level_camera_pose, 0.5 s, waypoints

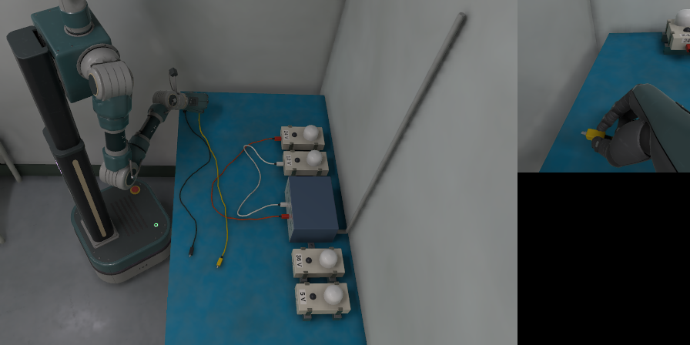R -112 1403 1301, 2 74 68, 100 -1 -2, 0, tips 15 37 124, 16 58 125, 7 44 68, -10 40 59, -21 40 54. Base. Camera 2224, 7 82 56, 100 -9 0
R472851575502574568600499498000t500500500i500500500m500500500r500500500l500500500 B500500500

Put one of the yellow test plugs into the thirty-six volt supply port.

R485847547522573564595499468000t504532484i507468483m500500497r500501497l500501498
